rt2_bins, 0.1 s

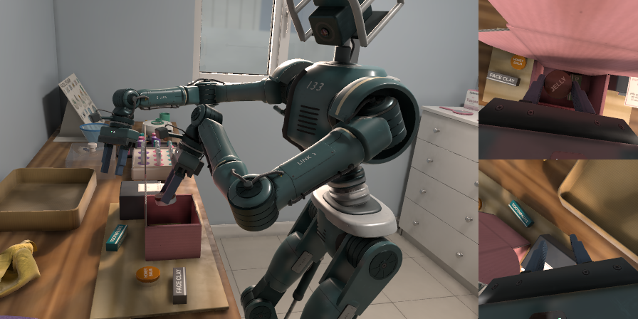R 597 -193 140, 20 35 -92, 73 -68 -10, 45. L 461 19 151, 46 8 -88, -3 -99 -10, 51. Base. Camera 534 935 545, -25 -92 -31, -97 24 7

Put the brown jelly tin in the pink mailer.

0 128 142 122 129 130 142 150 128 128 128 128 128 128 148 128 128 128
